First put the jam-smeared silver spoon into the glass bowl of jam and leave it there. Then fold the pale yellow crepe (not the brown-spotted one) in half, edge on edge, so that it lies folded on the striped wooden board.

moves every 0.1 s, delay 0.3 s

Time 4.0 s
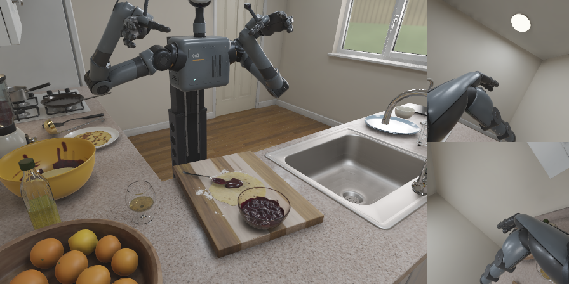C527 R456515458572516433432501427096t517487622i529606624m506607625r482607621e381571532 L547512487460520411418536545096t517513622i529394624m506393625r482393621e583587577

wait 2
Rr501490501
Rr504458495
Rr505437468
Rr503449449
Rr501478455
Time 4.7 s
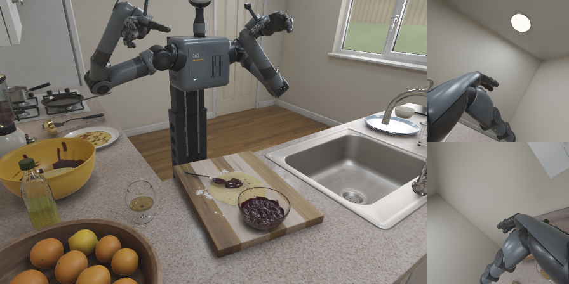C527 R456515458572516433432501427096t517487622i529606624m506607625r483600622e381571532 L547512487460520411418536545096t517513622i529394624m506393625r482393621e583587577

Rr500497477
Rr500500492
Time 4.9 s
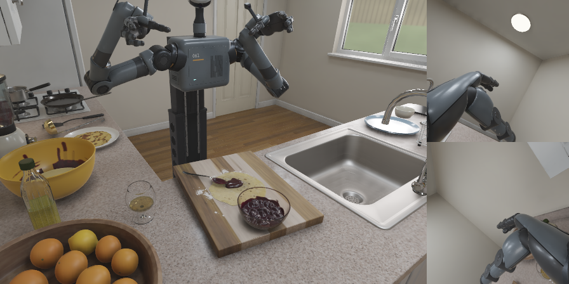C527 R456515458572516433432501427096t517487622i529606624m506607625r487550603e381571532 L547512487460520411418536545096t517513622i529394624m506393625r482393621e583587577

hold
R501500500
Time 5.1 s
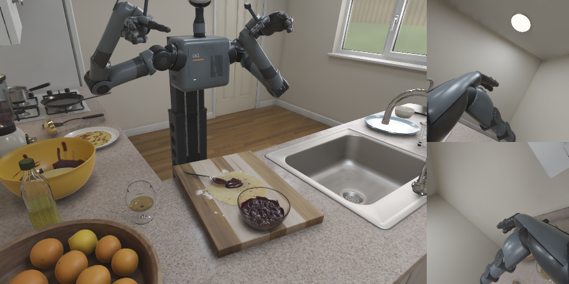C527 R457515458572516433432501427096t517487622i529606624m506607625r487540571e381571532 L547512487460520411418536545096t517513622i529394624m506393625r482393621e583587577

R503502499501498497500
R507505498502496492500
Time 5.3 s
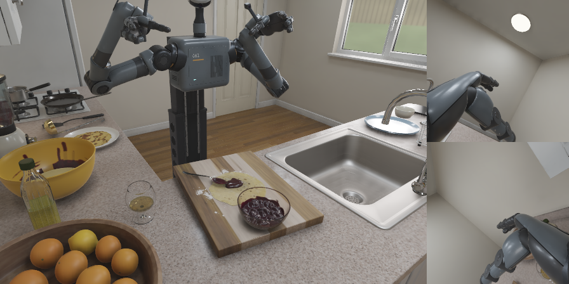C527 R456515458572516433432501427096t517487622i529606624m506607625r487540568e381571532 L547512487460520411418536545096t517513622i529394624m506393625r482393621e583587577

R512509497504493487500e502509502
R517511497506491481500e502511503
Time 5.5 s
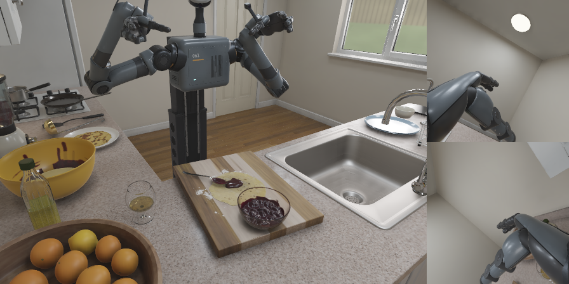C527 R457515458573516433432502427096t517487622i529606624m506607625r487540567e381571532 L547512487460520411418536545096t517513622i529394624m506393625r482393621e583587577

R520513497508489475500e504515504
R523514497511486469500e506520505
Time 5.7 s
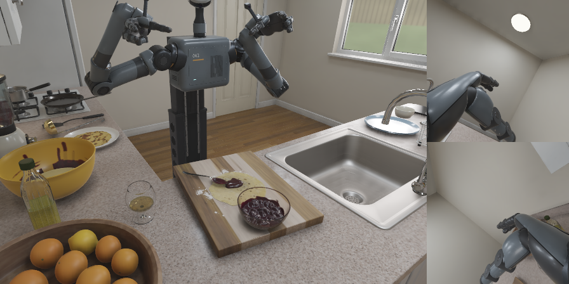C527 R459517458576512436435509424096t517487622i529606623m506607625r487540567e382573532 L546512487460520411418536545096t517513622i529394624m506393625r482393621e583587577

R524515498514485463500e508523506
R524515499517484458500e509525507
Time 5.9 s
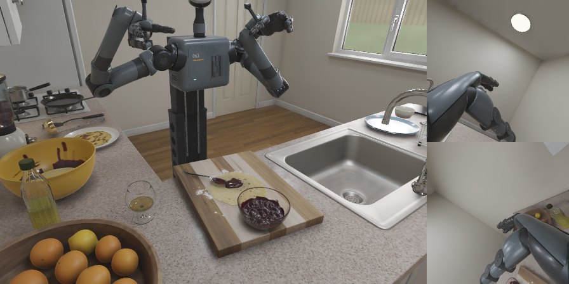C527 R463519457582502443444523420096t517487622i529606623m506607625r487540567e383576533 L546512487460520411418536545096t517513622i529394624m506393625r482393621e583587577

R522514499521483453500e511527508
R519513499525483448500e514529509
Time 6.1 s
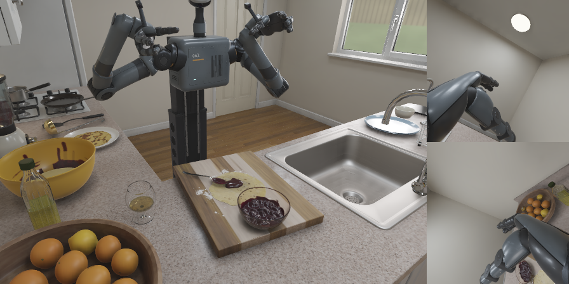C527 R469522457586485451461543418096t517487622i529606623m506607625r487540567e384581534 L546512487459520411418536545096t517513622i529394624m506393625r482393621e583587577

R514513498530483442500e516531512
R509515495533483439500e518531514
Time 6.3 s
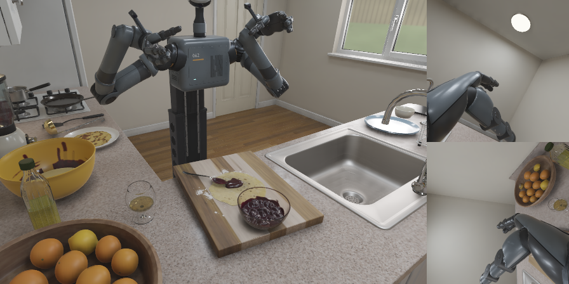C527 R474524457583463458489562423096t517487622i529606623m506607625r487540567e387587535 L546512487459520411418536545096t517513622i529394624m506393625r482393621e583587577

R504519491536483436500e520530515
R499525487539483433500e522530516
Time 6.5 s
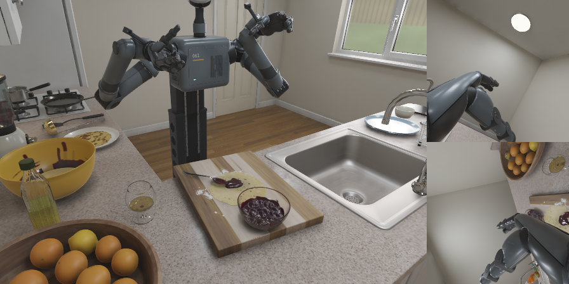C527 R477526456568440458526574438096t517487622i529606623m506607625r487540567e390594537 L546512487460520411418536545096t517513622i529394624m506393625r482393621e583587577

R496532484540484432500e524529517
R496541483541486432500e526527518
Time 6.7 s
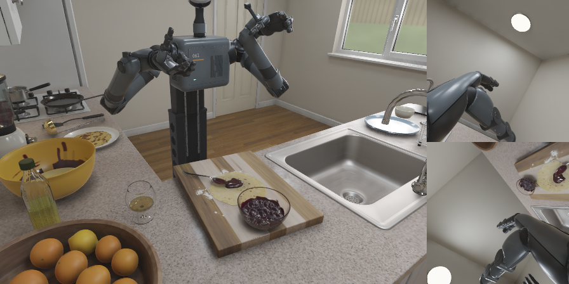C527 R478528454541426447567564463096t517487622i529606623m506607625r487540567e395600540 L546512487460520411418536545096t517513622i529394624m506393625r482393621e583587577

R498551484541488432500e528525519
R502558487540491433500e530523520
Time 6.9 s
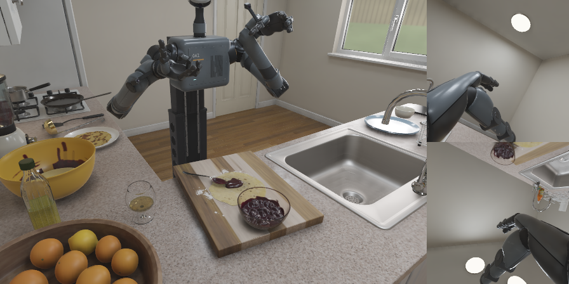C527 R476534450511432428595528488096t517487622i529606623m506607625r487540567e400606544 L546512487460520411418536545096t517513622i529394624m506393625r482393621e583587577

R505563491538494435500e529520520
R509567497536497438500e527516519
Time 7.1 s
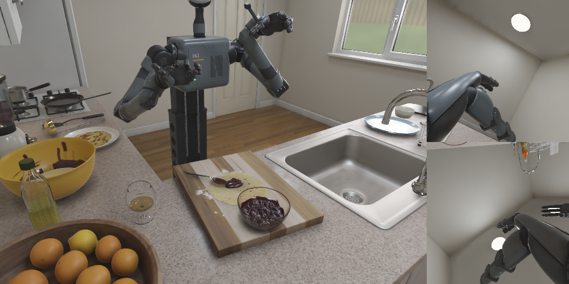C527 R474549445487467407594466499096t517487622i529606623m506607625r487540567e406612548 L546512487460520411418536545096t517513622i529394624m506393625r482393621e583587577

R512568503533501443500e526514518
R514566509531505449500e524511517
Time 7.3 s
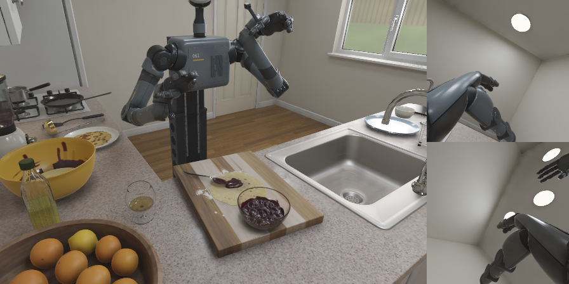C527 R475564442484504401566426487096t517487622i529606623m506607625r487540567e413616552 L547512487460520411418536545096t517513622i529394624m506393625r482393621e583587577

R515561513529507455500e522509515
R515555517526509462500e520507513
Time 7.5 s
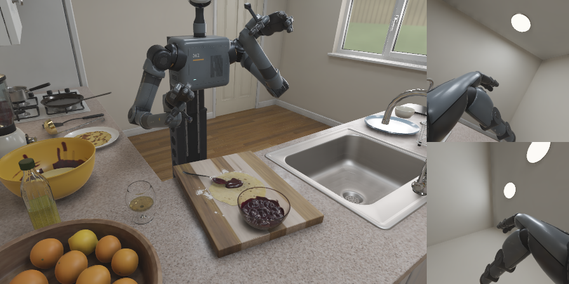C527 R477576442490527404539412471096t517487622i529606623m506607625r487540567e418619556 L547512487460520411418536545096t517513622i529394624m506393625r482393621e583587577

R514549519524510468500e518505511
R513542520521511473500e515503510
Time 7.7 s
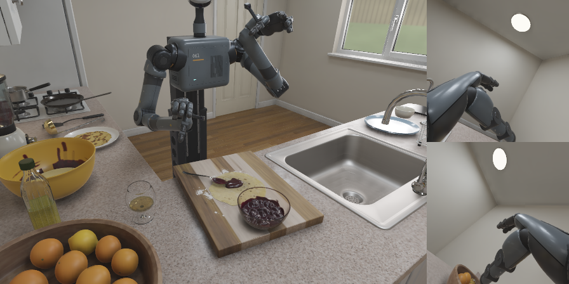C527 R480591445502550413503413450096t517487622i529606623m506607625r487540567e423621560 L547512487460520411418536545096t517513622i529394624m506393625r482393621e583587577

R512534520517510479500e513502508
R510527518514508484500e510502507
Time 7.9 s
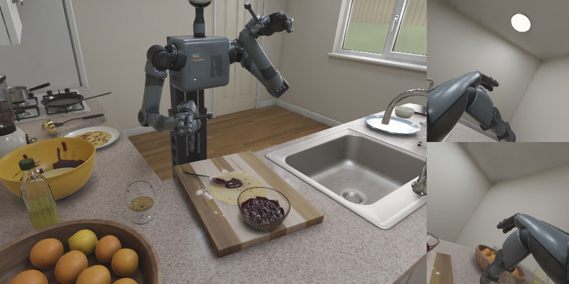C527 R484603449512564424477427435096t517487622i529606623m506607625r487540567e427623563 L547512487460520411418536545096t517513622i529394624m506393625r482393621e583587577

R507521514511506488500e508502505
R505513509507505493500e506501503
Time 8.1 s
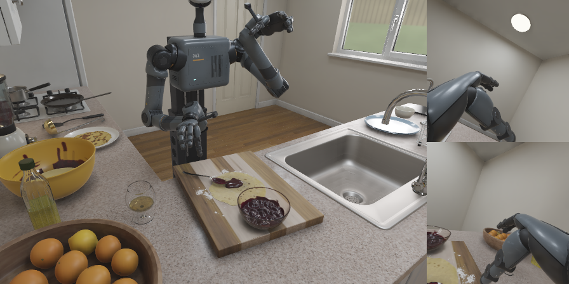C527 R487612454520571433458444429096t517487622i529606623m506607625r487540567e430623565 L547512487460520411418536545096t517513622i529394624m506393625r482393621e583587577

R503506505504503497500e503500501
Re501500500
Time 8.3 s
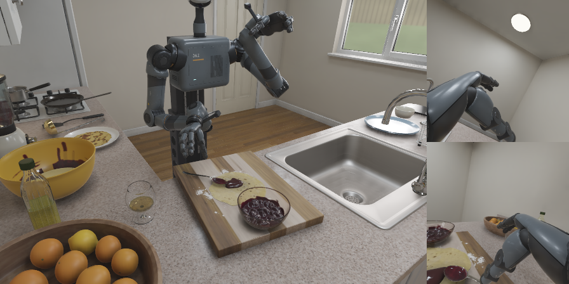C527 R490618457525575438448456426096t517487622i529606623m506607625r487540567e431623566 L547512487459520411418536545096t517513622i529394624m506393625r482393621e583587577

R500500500
hold
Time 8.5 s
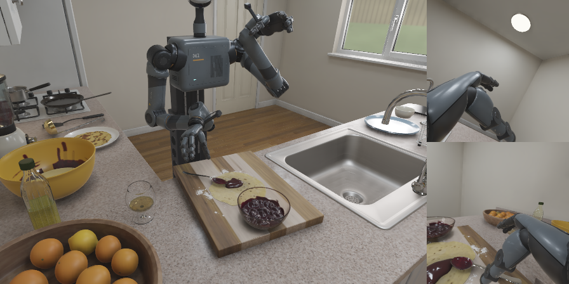C527 R491620459526576441444462426096t517487622i529606623m506607625r487540567e432623566 L547512487460520411418536545096t517513622i529394624m506393625r482393621e583587577

hold
R500501499503500501500t500504501i500497501m500496500e501500494
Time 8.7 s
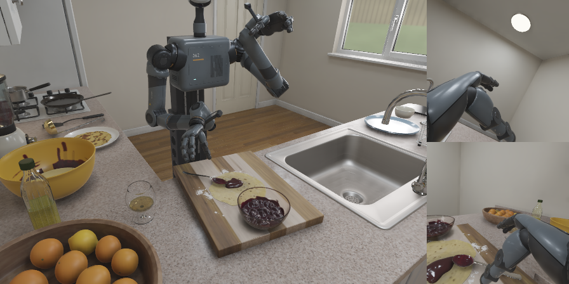C527 R491620460526577441444463426096t517487622i529606623m506607625r487540567e432623566 L547512487459520411418536545096t517513622i529394624m506393625r482393621e583587577

R501501497507500503500t500509502i499491501m500490500e502500486
R503501496510500505500t500510501i499489501m500488500e504499478
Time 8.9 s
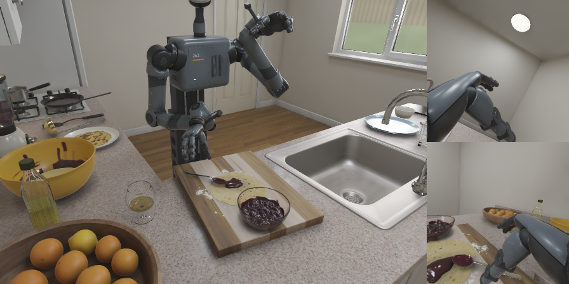C527 R491620459526577441444462426096t517487622i529606623m506607625r487540567e432623566 L547512487459520411418536545096t517513622i529394624m506393625r482393621e583587577

R504503495512500506500t500512501i499488500m500488500e505498472
R504504494514500506500t500512500i499489500m500488500e507497469
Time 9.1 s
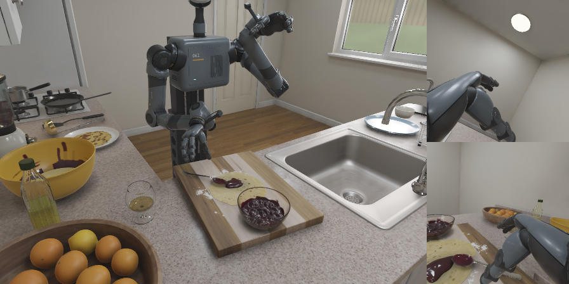C527 R491621459525579444444464425096t517489623i529604624m506605625r487540567e433623563 L546512487459520411418536545096t517513622i529394624m506393625r482393621e583587577

R504504494515500506500t500511500i499488500m500488500e514497473
R505505495515500507500t500512500i499488500m500488500e519496476
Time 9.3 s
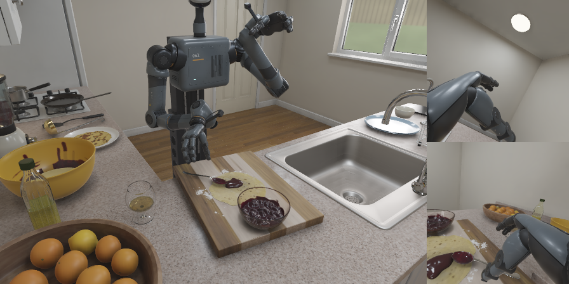C527 R491622459522584451446468422083t517497624i528595625m506596625r487540567e434623557 L546512487460520411418536545096t517513622i529394624m506393625r482393621e583587577

R505506495515500507500t500512500i499489500m500488500e517494475
R505507495515500507500t500510500i499488500m500488500e515493475
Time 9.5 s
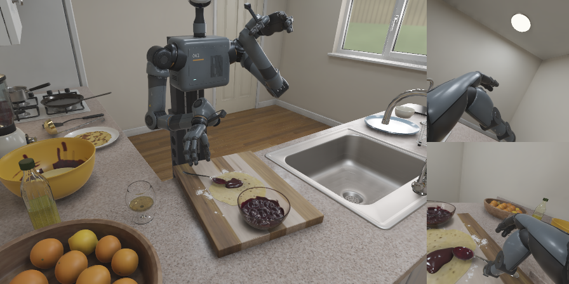C527 R492623457518590460447475419068t517504624i527588625m506589625r487540567e436622551 L547512487460520411418536545096t517513622i529394624m506393625r482393621e583587577

R504508495514501506500t500509500i499489500m500488500e512492476
R503509495512501505500t500509500i499494500m500495500e511493481
